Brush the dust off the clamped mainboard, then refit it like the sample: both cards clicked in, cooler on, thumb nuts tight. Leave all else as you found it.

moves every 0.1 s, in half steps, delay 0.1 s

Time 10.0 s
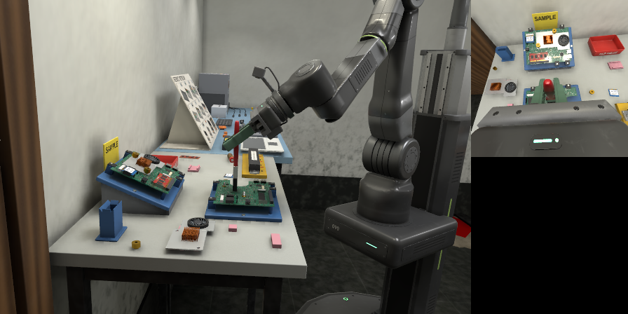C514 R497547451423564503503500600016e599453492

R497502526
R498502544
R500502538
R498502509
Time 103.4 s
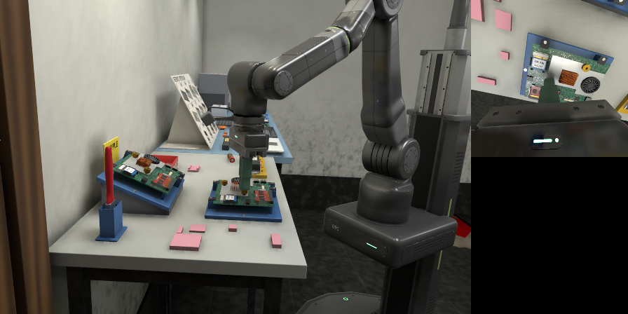C514 R509569444500600500480500598000e579460478

R502502501500616500500
R502502501500616500500
R502502501500618500500
R502502501500618500500
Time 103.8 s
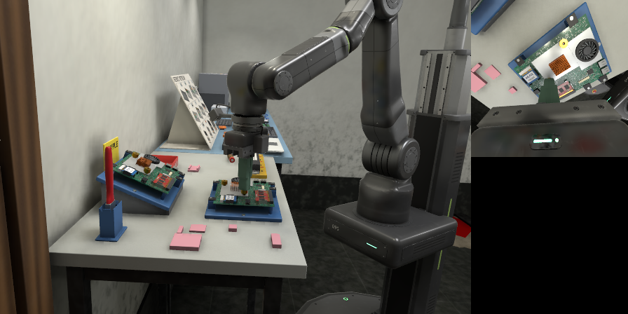C514 R509569444500600500561500579000e579461478

R502502501500616500500
R502502501500616500500
R502502501500618500500
R502502501500618500500
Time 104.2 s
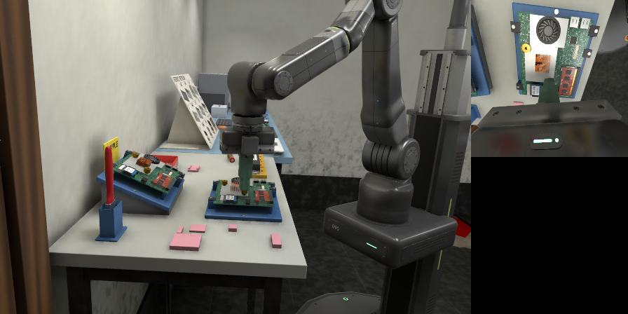C514 R509569444500600500600500505000e579461478

R502502501500610500500
R502502501500568500500
R502502501500526500500
hold
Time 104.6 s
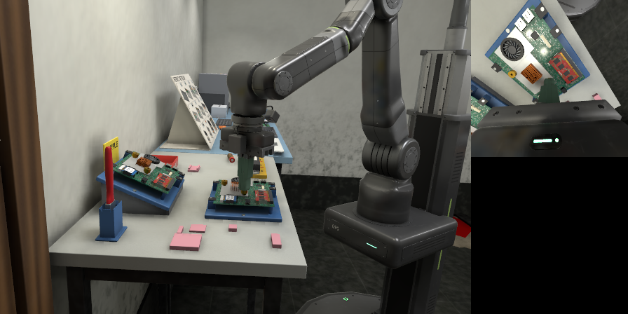C514 R509569444500600500578500438000e579461478

hold
R502496501
R502492501500492500500
R502492501500450500500
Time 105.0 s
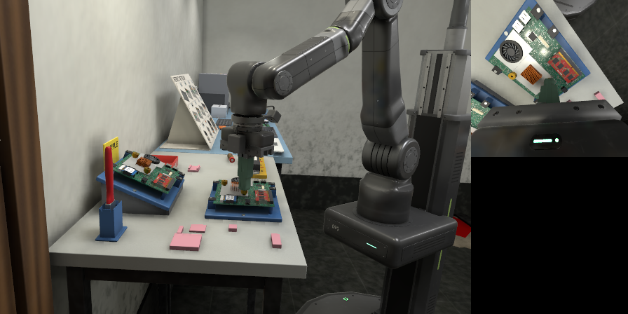C514 R509568444500600500577500436000e579460478

R502496501500406500500
R502498501500386500500
R502498501499380502500
R502498501499380502500
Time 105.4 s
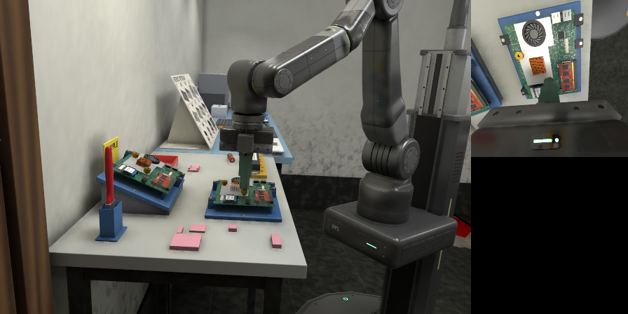C514 R509568444500600500600500500000e580460478

R502498501500380500500
R502500501500380500500
R502500501500382500500
R502498501500382500500
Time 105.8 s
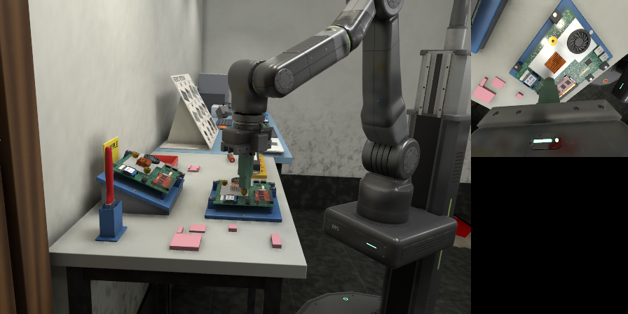C514 R509568444500600500562500578000e580460479

R502498501500380500500
R502500501500380500500
R502500501500380500500
R500498500500380500500
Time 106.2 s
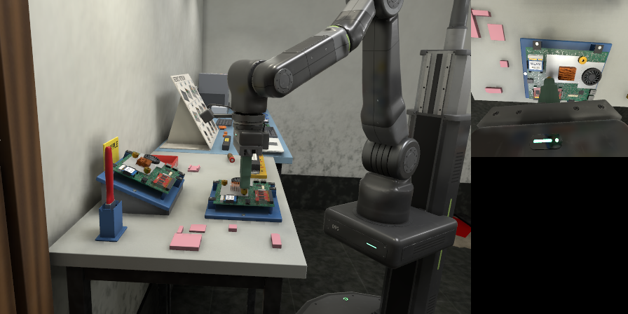C514 R509568444500600500478500598000e580460479

R500498500500382500500
R502500501500382500500
R502500501499380502500
R502498501499380502500
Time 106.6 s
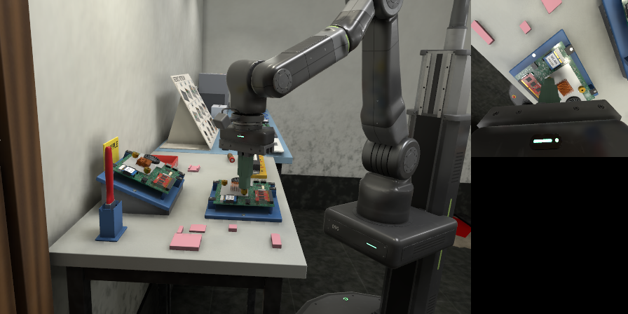C514 R509568444501600500410501544000e580460478

R502498501502380501500
R502498501502380501500
R502498501500380500500
R502498501500382500500
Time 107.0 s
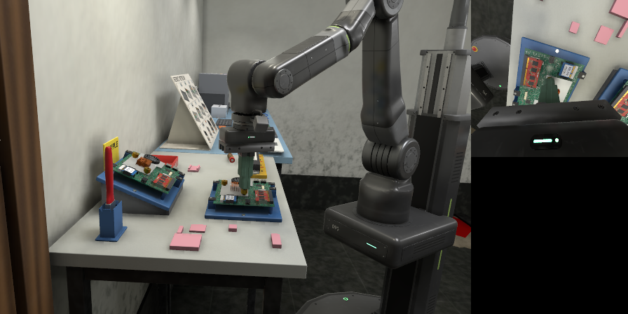C514 R509568444500600500410500457000e580460478

R502500501500382500500
R502500501500380500500
R502500501500380500500
R502498501500380500500
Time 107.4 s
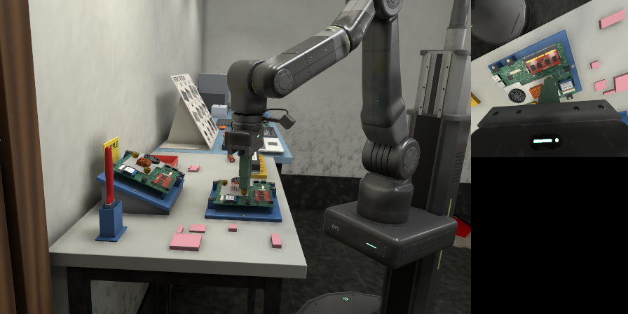C514 R509568444500600501477501403000e580460478

R502500501500390500500
R502504501499430502500
R502508501
R502506501
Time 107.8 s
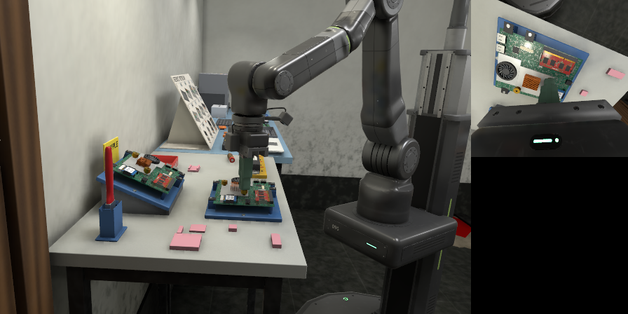C514 R509569444500600500541500409000e580460478

hold
hold
R502504501500550497500
R502504501500600497500
R502504501500620500500
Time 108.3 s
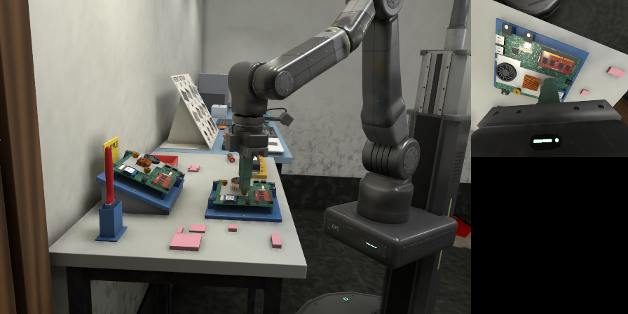C514 R509569444500600500528500404000e579460478

R502504501502622501500
R502504501500622500500
R500504503500622500500
R500504503500622500500
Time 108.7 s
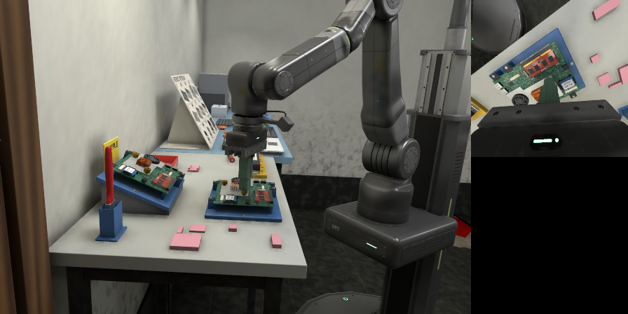C514 R509569444500600500443500418000e580460478

R500504503500622500500
R502504501500622500500
R502504501500622500500
R502504501500622500500
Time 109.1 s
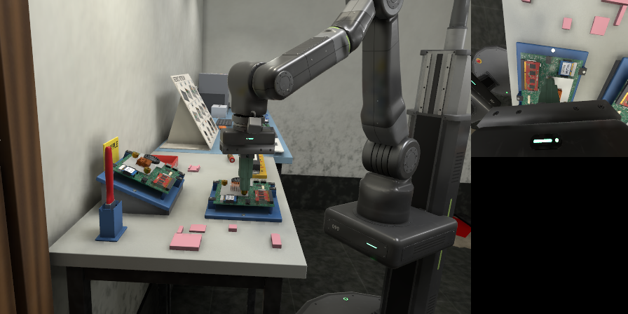C514 R509569444500600500400500493000e580460478

R500504503498622499500
R500504503498622499500
R500504503500622500500
R502504501501622498500
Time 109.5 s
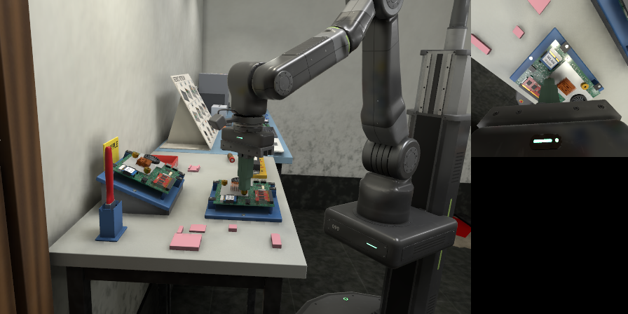C514 R509569444500600499432500574000e580460478

R502504501500622500500
R502504501500622500500
R502504501500622500500
R502504501500622500500
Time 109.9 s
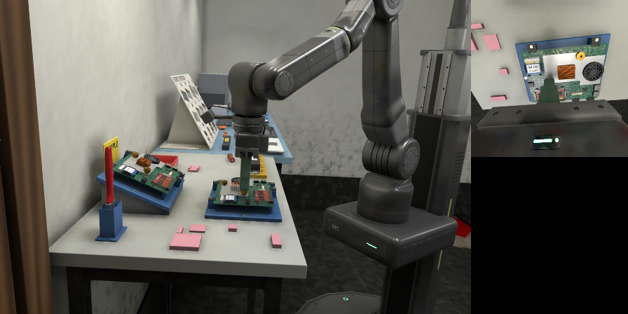C514 R509569444500600500515500599000e580460478

R502504501500622500500
R500504503500622500500
R500504503500622500500
R500504503500622500500
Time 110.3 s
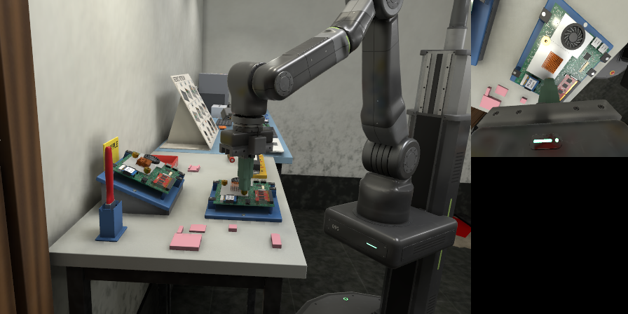C514 R509569444500600500587500550000e579461478

R500504503500622500500
R500504503500622500500
R500504503500614500500
R500504503500572500500
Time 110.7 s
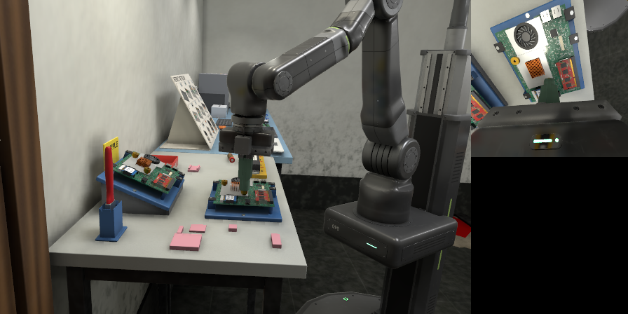C514 R509569444500600500593500463000e579461478

hold
hold
R500504503502502501500
hold
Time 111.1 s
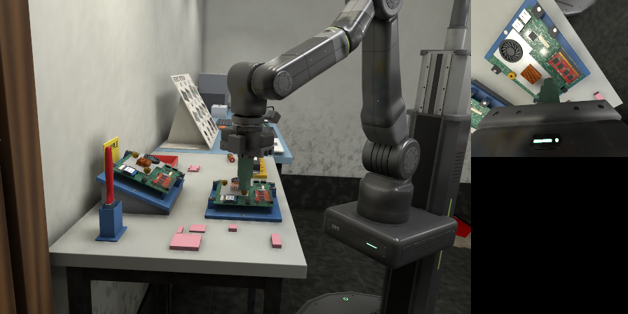C514 R509569444500600500577500436000e579461478

R500504503500502500500
hold
R500502503
R500498503
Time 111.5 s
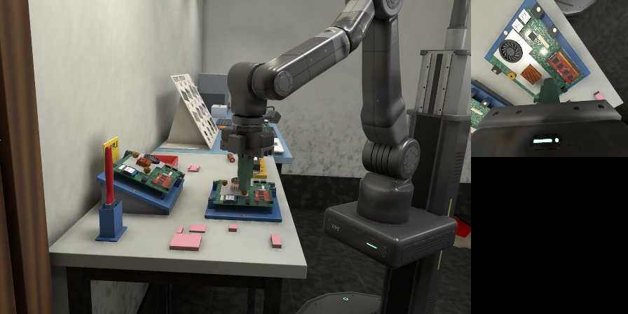C514 R509569444500600500577500436000e579461478

R500492503500492500500
R502490501500450500500
R502494501500406500500
R502498501500386500500
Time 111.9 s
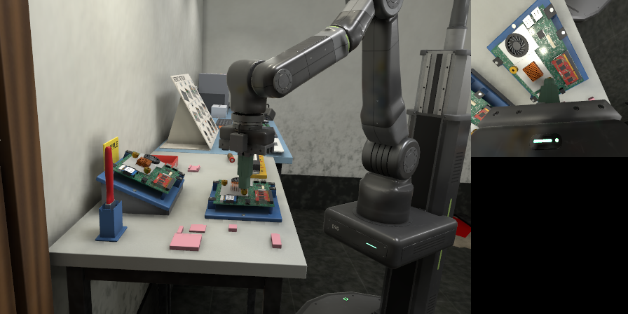C514 R509568444500600500591500458000e580460478

R502500501500382500500
R502500501499380502500
R502500501499380502500
R502498501500382500500
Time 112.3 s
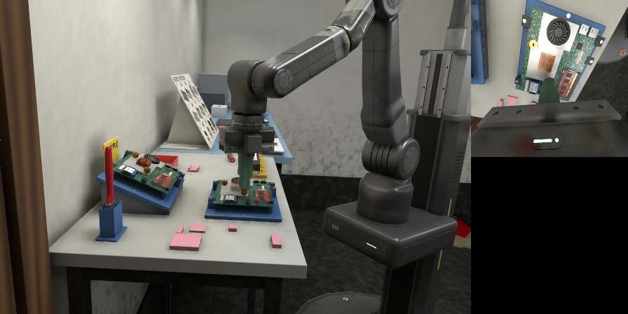C514 R509568444500600500590500544000e580460479

R502498501500382500500
R502500501500380500500
R502500501500380500500
R503498500500380500500
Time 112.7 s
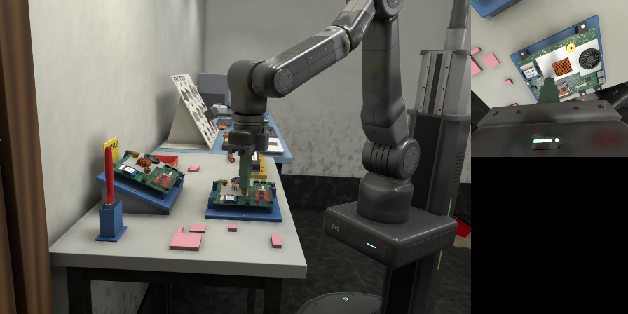C514 R509568444500600500522500597000e580460479

R502498501500380500500
R502498501500380500500
R502500501500382500500
R502500501499382502500
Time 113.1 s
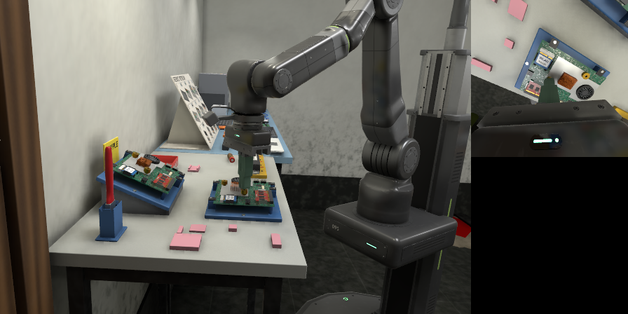C514 R509568444501600500438500578000e580460479

R502500501499380502500
R502498501500380500500
R500498500502380501500
R500498500502380501500
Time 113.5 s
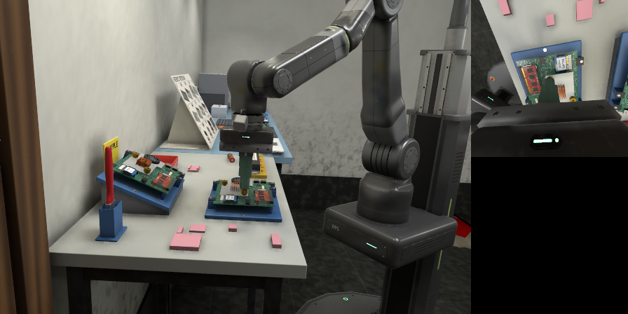C514 R509568444501600500400501500000e580460479

R502498501500382500500
R502500501500382500500
R502500501500380500500
R502498501500380500500
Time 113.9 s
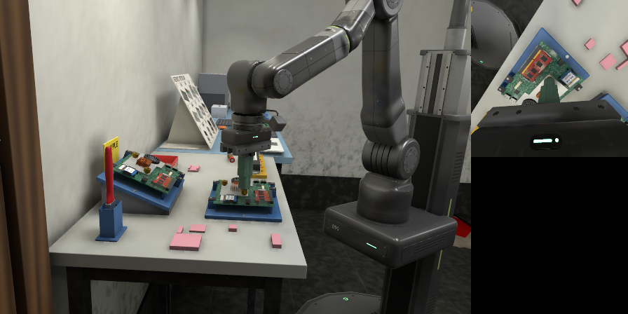C514 R509568444500600501437501422000e580460478

R502498501500380500500
R502498501499380502500
R502500501498390499500
R502504501500432500500
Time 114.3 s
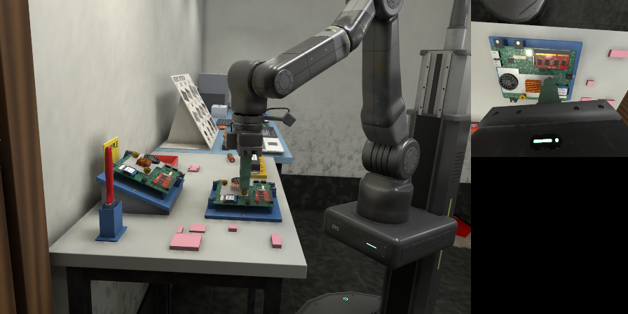C514 R509568444500600500521500402000e580460478

R502510501500474500500
hold
R502504501
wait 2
R502504501500552500500
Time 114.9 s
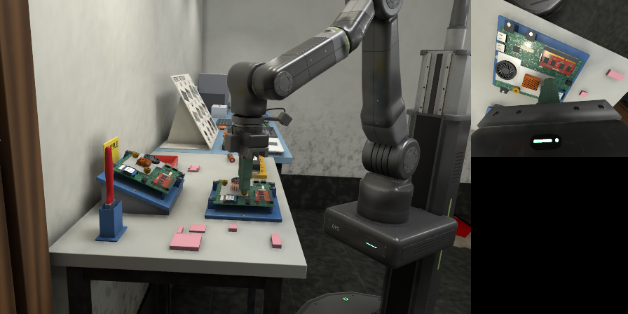C514 R509569444500600500541500409000e579461478

R502504501500602500500
R502504501500620500500
R502504501500620500500
R502504501500622500500
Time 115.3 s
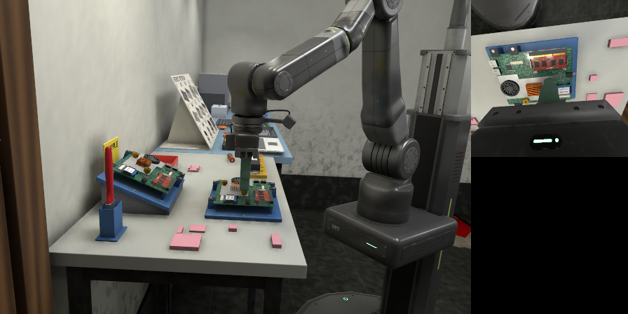C514 R509569444500600500484500401000e579461478

R502504501500622500500
R502504501500622500500
R500504503500622500500
R500504503500622500500
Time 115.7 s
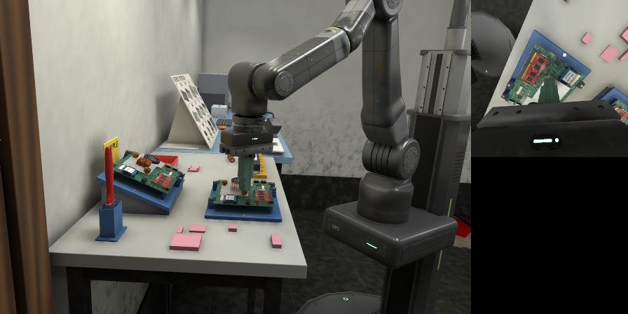C514 R509569444500600500413500450000e580460478

R500504503500622500500
R502504501500622500500
R502504501500622500500
R500504503500622500500
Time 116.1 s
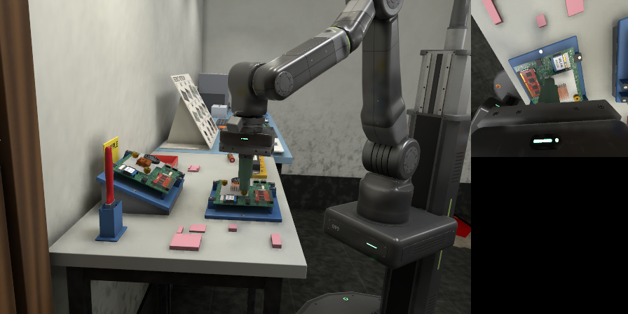C514 R509569444500600500407500537000e580460478

R500504503498622499500
R500504503498622499500
R500504503500622500500
R500504503500622500500
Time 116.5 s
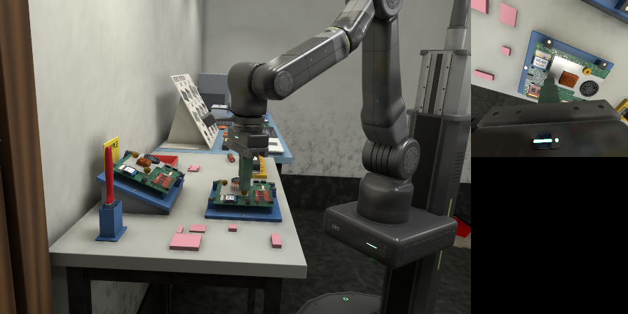C514 R509569444500600499471501596000e579460478

R502504501500622500500
R502504501500622500500
R502504501500622500500
R500504503500622500500
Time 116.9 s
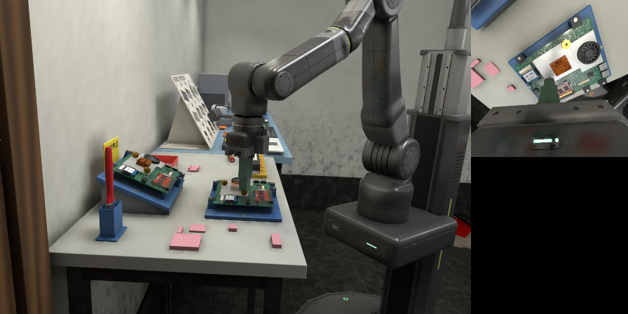C514 R509569444500600500557500582000e579460478

R500504503500622500500
R500504503500622500500
R500504503500622500500
R500504503500622500500
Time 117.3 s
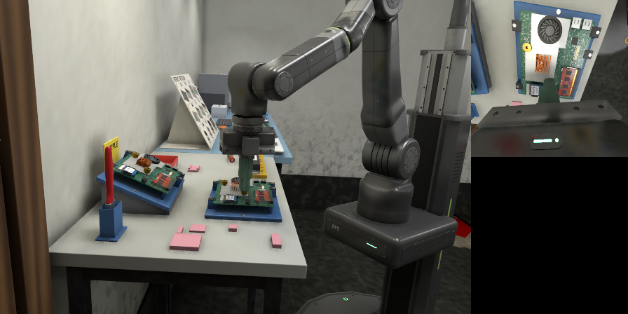C514 R509569444500600500600500507000e579461478

R500504503500614500500
R500504503500572500500
hold
hold
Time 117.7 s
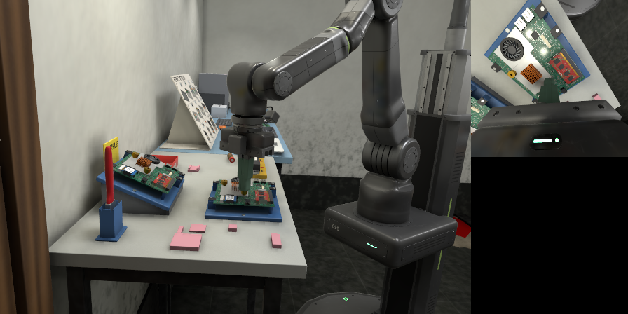C514 R509569444500600500578500438000e579461478

R502504501500502500500
hold
R500502503
R500494503
R500488503500494500519
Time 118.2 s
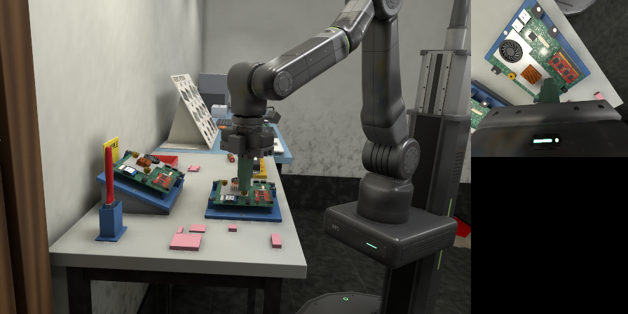C514 R509569444500600500577500436000e579461478

R502488501500452500500
R503494500500406500500
R502498501500386500500
R502498501499382502500
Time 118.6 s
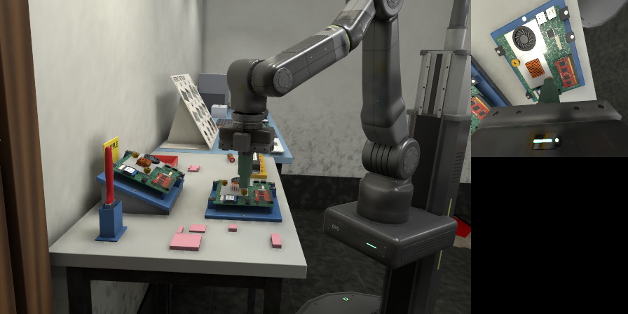C514 R509567444500600500597500477000e580460479

R502498501499380502500
R502500501500380500500
R502500501500382500500
R502500501500382500500
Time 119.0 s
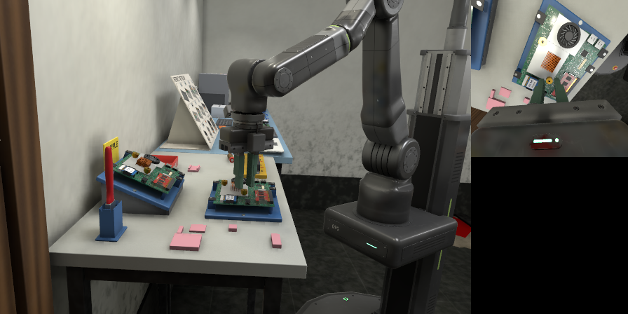C514 R509567444500600500579500562019e580460479

R502498501500382500500
R502500501500382500500
R502500501500382500500
R502498501500380500500
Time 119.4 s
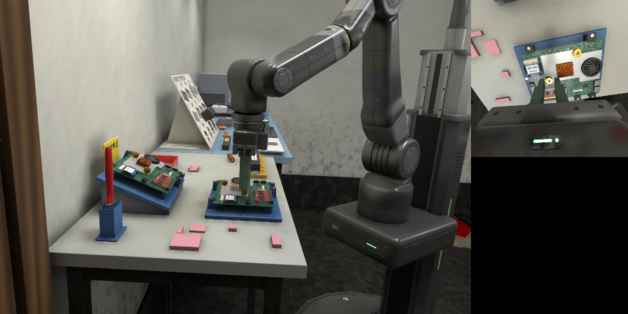C514 R509567444500600500502500600019e580460479

R502498501499380502500
R502498501499382502500
R502500501500382500500
R500500500502382501500
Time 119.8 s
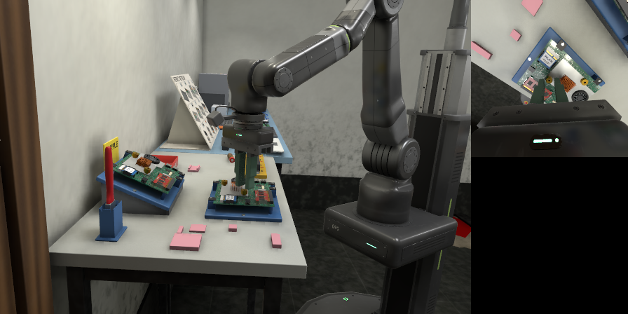C514 R509567444500600500423500564019e580460479

R500500500502382501500
R502498501500380500500
R502498501500380500500
R502498501500382500500
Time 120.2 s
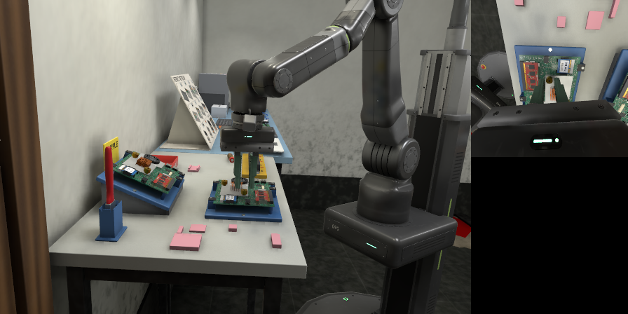C514 R509567444500600500402500480019e580460478

R503498500500382500500
R502500501500390500500
R502506501500430500500
R502512501
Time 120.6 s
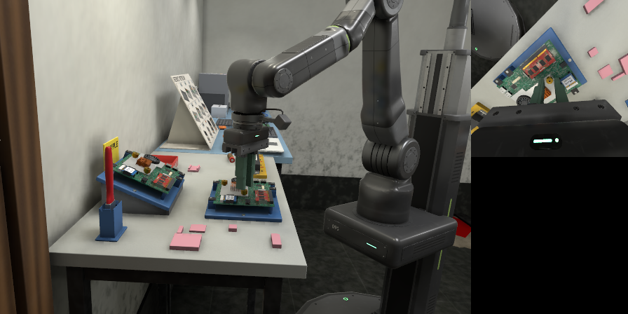C514 R509568444500600500448501415019e580460478

R502512501
R502510501499500502500
hold
hold
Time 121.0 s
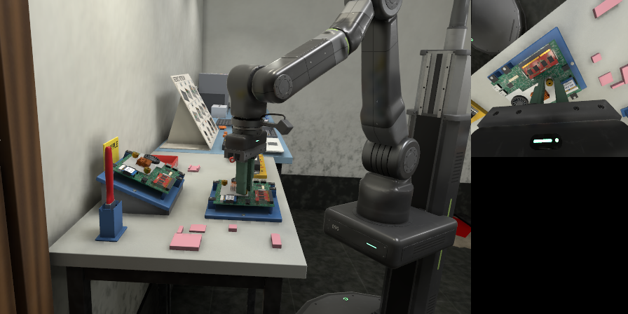C514 R509570444500600500452500412019e579461478

hold
R502498501500500500481
hold
hold
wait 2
